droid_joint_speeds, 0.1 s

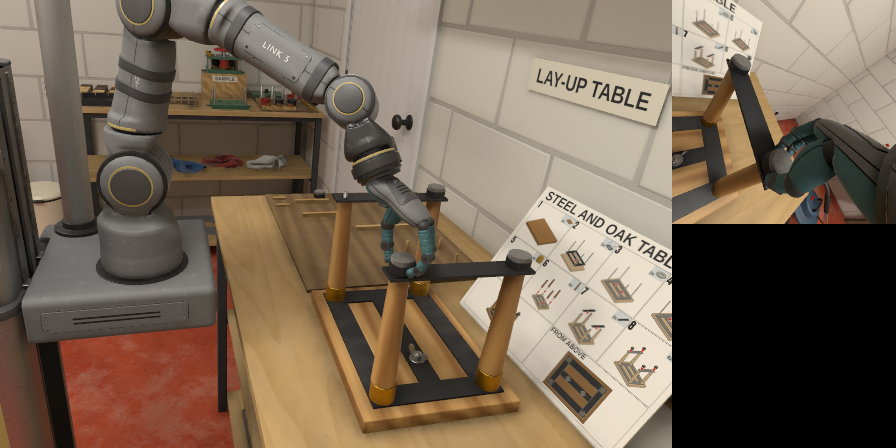R joints 6 4 -31 110 -20 35 37, 403 -289 261, 0 2 -100, 50 -87 -2, 28, tips 12 20 104, 21 60 105, 5 61 105. Torso joints 583. Base. Camera 119 -835 571, 30 87 -40, 95 -28 9

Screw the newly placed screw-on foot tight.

[-0.27, 0.74, -0.09, -0.77, -0.05, 1.37, 1.88, 0.84, 0.000, 0.000, 0.000, 0.000, 0.000, 0.000, 0.000, 0.000, 0.000, 0.000, 0.000, 0.000, 0.00]
